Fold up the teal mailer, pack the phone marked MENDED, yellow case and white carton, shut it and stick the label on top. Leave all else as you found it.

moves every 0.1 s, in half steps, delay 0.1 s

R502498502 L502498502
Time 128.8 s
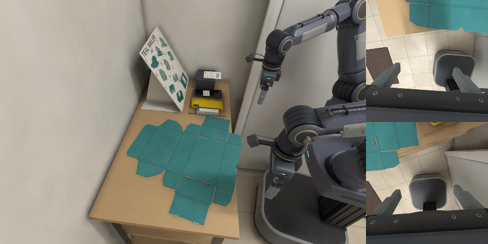C543 R586620424500600500534500594110e657545452 L566627327500600500534500594110e638541314

B502503500
B506510500
R500500498 B511520501
B517530501
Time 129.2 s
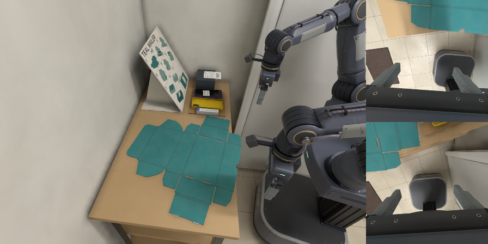C543 R582620421500600500534500594110e653545449 L563627325500600500534500594110e634541311

B522538501
B527546501
B529552502
B531556502
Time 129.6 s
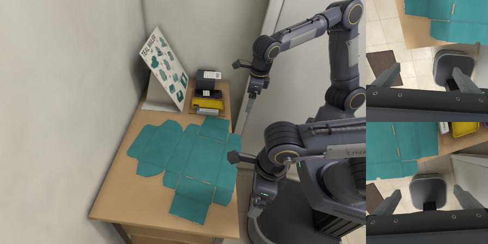C543 R565620406500600500534500594110e635545435 L546627310500600500533500594110e618541296

B532557502
B533557502
B532555502
B529551502
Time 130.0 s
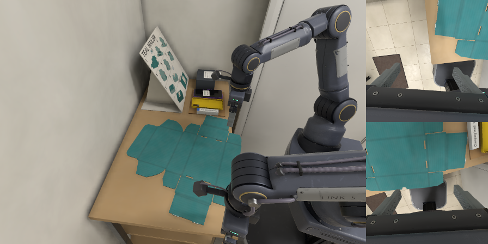C543 R543620387500600500533500594110e614545416 L525628290501600500533500594110e597541278

B526546501
B521538501
B517529501
B511519501
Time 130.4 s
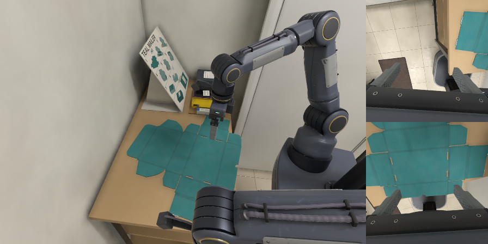C543 R528620373501600500533500594110e599544404 L510628277501600500532499595110e583541265

L505496503 B506510500
hold
hold
hold
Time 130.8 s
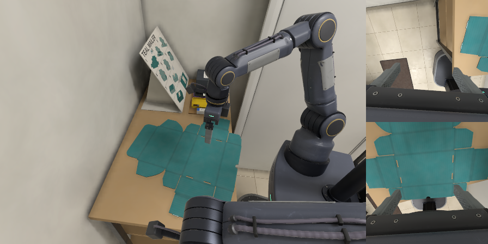C543 R526620372500600500533500594110e597544402 L509627275500600500533500595110e581541263

hold
hold
hold
R519520517495476519487 L482508544500518502500
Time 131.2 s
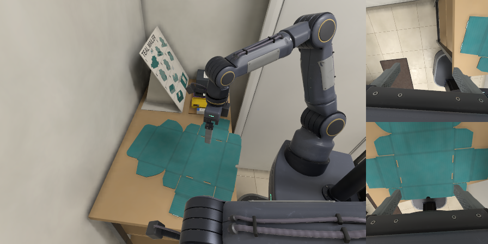C543 R526620372500600500533500594110e597545402 L508627275500600500532500595110e581541263

R534540532491452540474 L463520586500534502500
R544546541489444549500 L454524606498542502500
R543544535488446547461 L455522600499540504500
R542540529489448543500 L458520591501536504500
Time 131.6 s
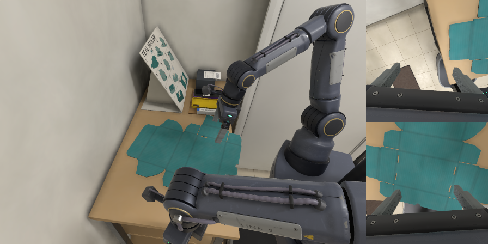C543 R534630379471595487493512599110e618541412 L499632295499600500557501582110e567544268

R537534524490454536500 L464518580501532504500
R532530521492460534460 L469516573500530502500
R528526519493466530466 L473514562500524502500
R525520516494470525500 L477512551500520502500
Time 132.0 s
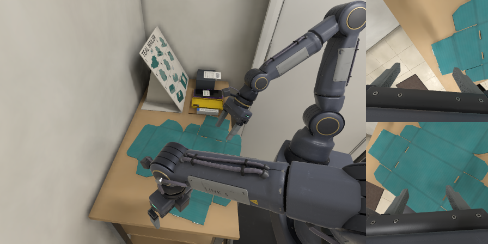C543 R541637384455584470462512592063e629541416 L492636311498600500574502568110e556548274

R523520516496470523500 L478510547500520502500
R523520516496472523487 L478510549500520502500
R525522516494472523500 L479512551500520502500
R528522517494470525500 L477512551500522502500
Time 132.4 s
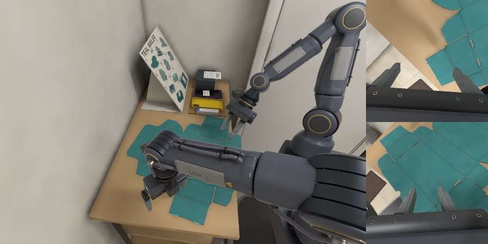C543 R546641387449574457442507581045e632544422 L486639321497600500583502556110e549552280

R528522517494468525500 L475512553501522504500
R523516514496474521500 L473514564503526504500
R513506506498488513500 L464518580500532502500
L456522593500538502500
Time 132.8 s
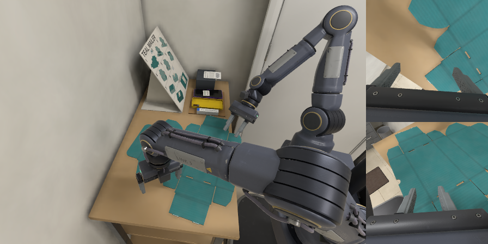C543 R550645390447565446429500570045e634549431 L479642336496600502593503538110e540559288

L455524598501540504500
L454524602501542504500
L455522598501540504500
L464518580501532504500
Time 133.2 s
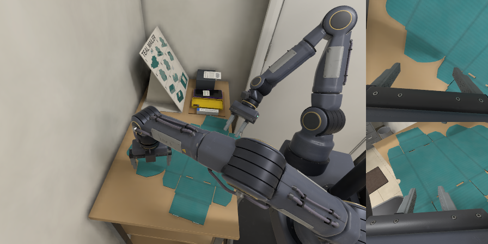C543 R550645390447565446429500570045e634549430 L469648358495600503600505508110e530573305

L481510540501516504500
L496500509
hold
L502498498500500500500
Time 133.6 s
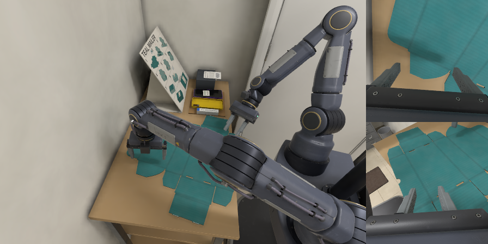C543 R550645390447565446429500570045e634549430 L467649363494600504600506501110e529578309

hold
hold
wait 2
L504496497
R504498497
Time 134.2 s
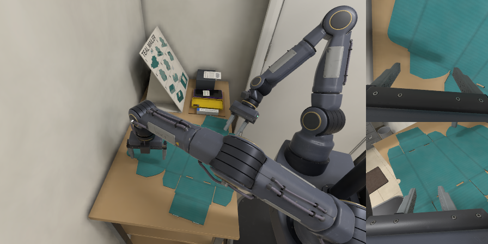C543 R550645390447565446429500570045e634549430 L467649363494600504600506501110e529578310

hold
hold
hold
R492540491 L500532498498500488500
R483578483500498500500 L496560499494502479500
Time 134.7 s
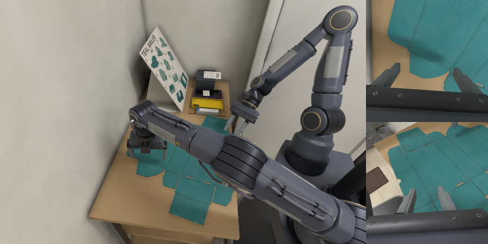C543 R550645390447565446429500570045e634548430 L467649363494600504600506501110e529577309

R485572486 L494558501495502483500
R495546495 L500534498497500492500
R504528497 L503518495
R504524497 L504514497
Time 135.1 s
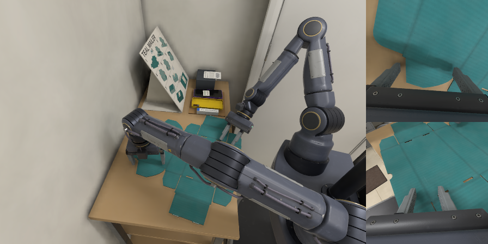C543 R547659388447565445428500569045e624565448 L466660363505600500600495500110e525590315

R502520500 L502510498
hold
hold
L508500499
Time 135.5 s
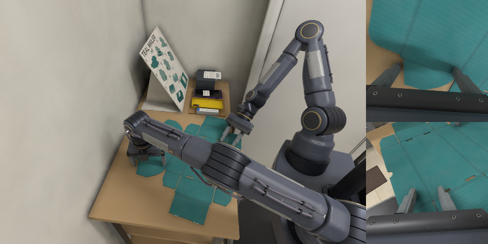C543 R548659387447563444428500569045e625566450 L466661363505600500600495500110e524590315

L518498499
L518496499
L512496500
L508490501
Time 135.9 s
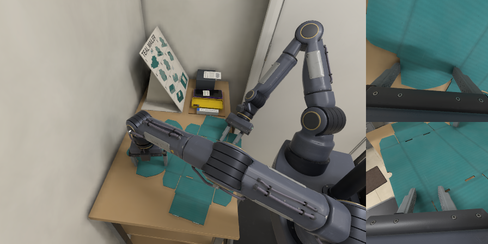C543 R548659387446563444428500569045e625566450 L468661363504600500600496500110e525587314

L508482501
L511472502
L513466502
L514462501
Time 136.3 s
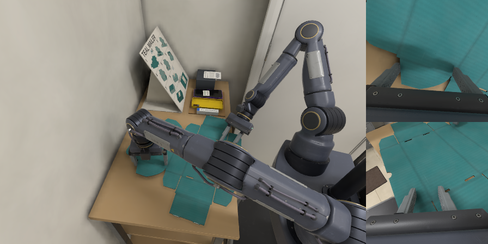C543 R548659387446563444428500569045e625566450 L468658362504600500600496501110e526586313

L516462501
L516468501
L515482503
L509500504
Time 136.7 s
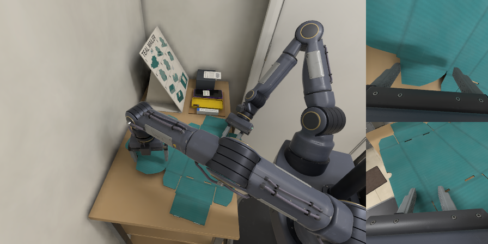C543 R548659387446563444428500569045e625566450 L470651362503600500600497501110e527581312

L505516505
L499530506
L495534507
L493534505
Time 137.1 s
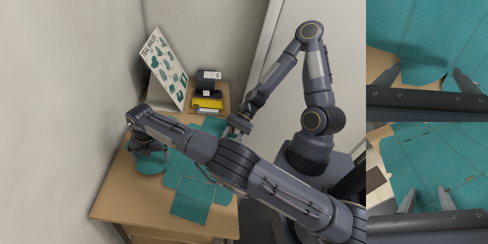C543 R548659387446563444428500569045e625566450 L469655362504600500600496501110e526585314

L494528501
L494522499
L498512498
L500506498
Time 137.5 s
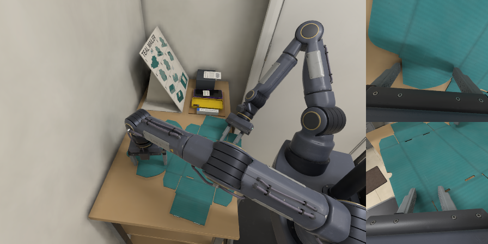C543 R548659387447563444428500569045e625566450 L468660363505600500600495500110e525588315

hold
hold
L502498500
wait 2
L506498497
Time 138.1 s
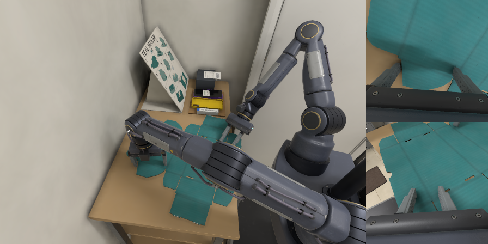C543 R548659387447563444428500569045e625566450 L468661363505600500600495500110e525589314

L511498496502498500500
L511498496
L510498498
L509492502
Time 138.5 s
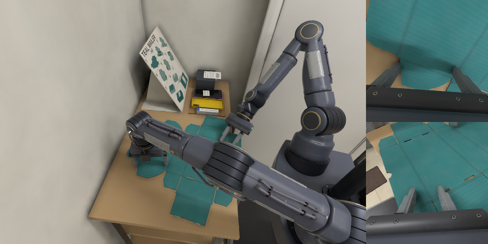C543 R548659387447563444428500569045e625566449 L469661362505600501600495501110e525586312

L509484502
L511474502
L513468502
L514464501
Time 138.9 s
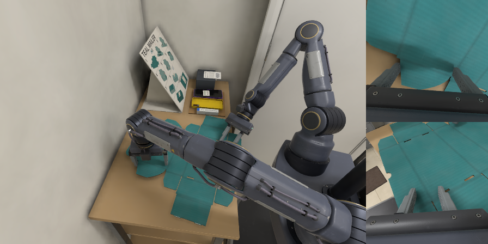C543 R548659387447563444428500569045e625566450 L469658362504600501600496502110e526585312

L516464501
L517472503
L515484503
L509502504499502496500
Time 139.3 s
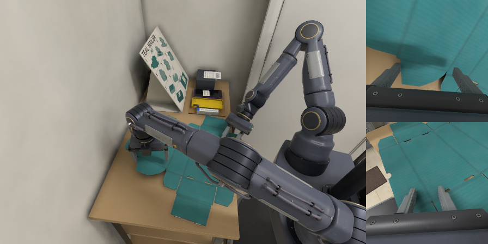C543 R548659387447563444428500569045e625566449 L470651361504600501600496502110e527581311

L505518505
L497532507
L493536505
L490534502
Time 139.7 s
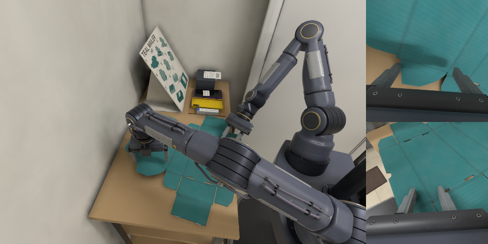C543 R548659387447563444428500569045e625566450 L469655362505600500600495501110e526585313

L490530500
L496522499
L498512498
L500506498
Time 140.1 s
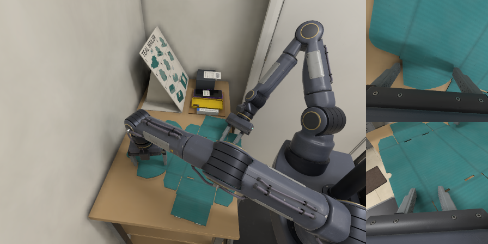C543 R548659387447563444428500569045e625566450 L468660362505600500600495501110e525588314

hold
hold
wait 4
L500500500
hold
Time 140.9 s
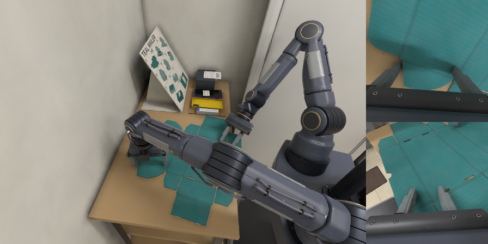C543 R548659387447563444428500569045e625566450 L468661362505600501600495501110e525588314

hold
hold
L509498496500498500500
L515500491
L513500492500498500500
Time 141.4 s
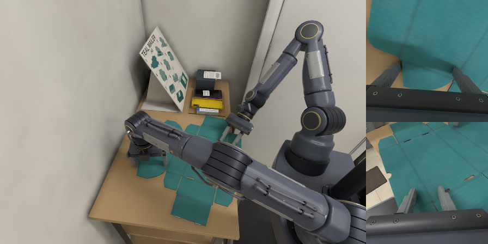C543 R548659387447563444428500569045e625566450 L468661362505600500600495501110e525588314

L512498498
L511492502
L511484502
L511474502
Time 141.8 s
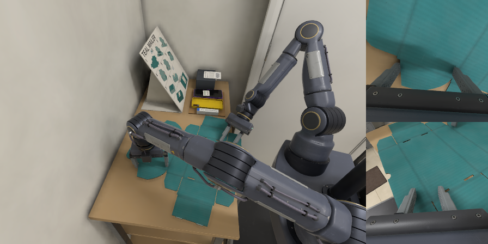C543 R548659387447563444428500569045e625566450 L469660361504600500600496503110e526584312

L513468502
L515464503
L517466503
L517472503
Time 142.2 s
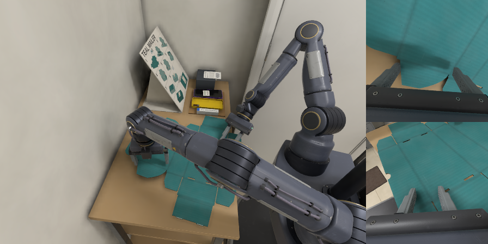C543 R548659387447563444428500569045e625566450 L470653360504600500600496503110e527581311

L517482503
L511502504
L505518505
L497530507
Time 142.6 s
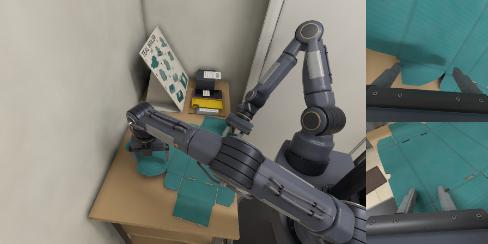C543 R548659387447563444428500569045e625566449 L470651360504600500600496503110e528580311

L493536505
L488534502
R500520500504502497500 L490530500
L496522499
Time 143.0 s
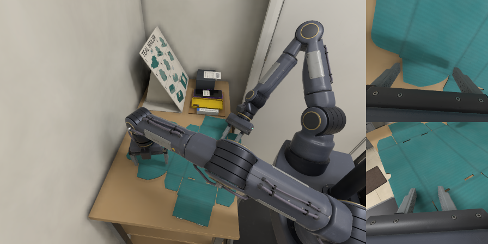C543 R548659387447563444428500569045e625566450 L469658361505600500600495502110e526585313

L498514498
hold
L500500500
hold
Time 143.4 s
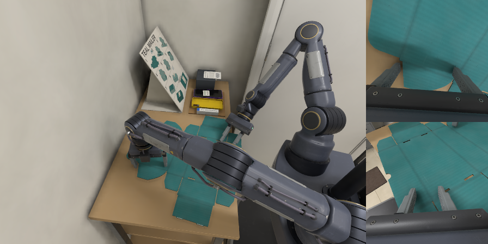C543 R548659387446563444428500569045e626567450 L468661361505600500600495502110e525587313

hold
L507500495500498502500e497492486
L514502489500496502500
L517500491
L517498495
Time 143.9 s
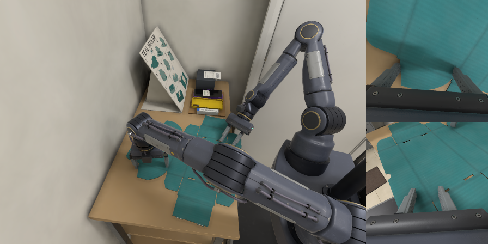C543 R548659387446563444428500569045e626567450 L470661360504600501600496504110e525584310

L516492501
L515484503
L515474505499502496500
R502518500 L517468505
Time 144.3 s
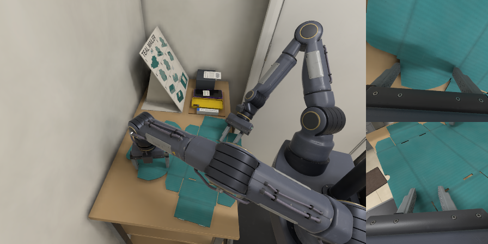C543 R547660387447563444428501569045e625567450 L470659359503600500600497505110e526582309

L517466505
L519462505
L523458504
L527454503
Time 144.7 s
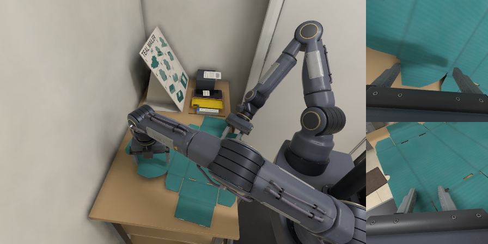C543 R547660387447563444428501569045e625567450 L471651359503600500600497506110e528579309

L533450500503506495500
L540446495503508495500
L547446489505514495500
L552444484508520497491
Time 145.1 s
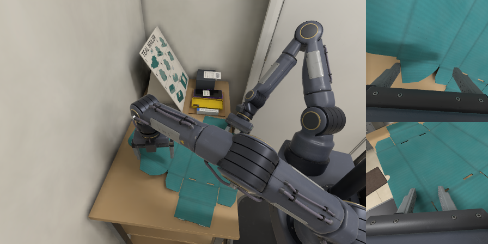C543 R548660387447563444428501569045e625567450 L478638357503600502600497501110e533569303

L546444475510524498500
L542446472510522498500
L529466480506514499500
L511488492
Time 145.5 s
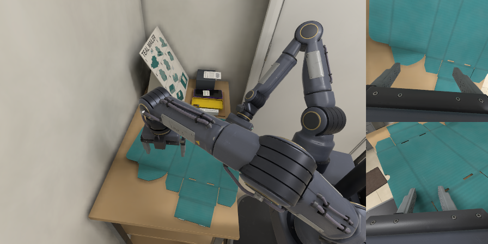C543 R548660387446563444428501569046e625567450 L487628352504600507599497486101e539560293

hold
hold
hold
hold
L471530507498492500504
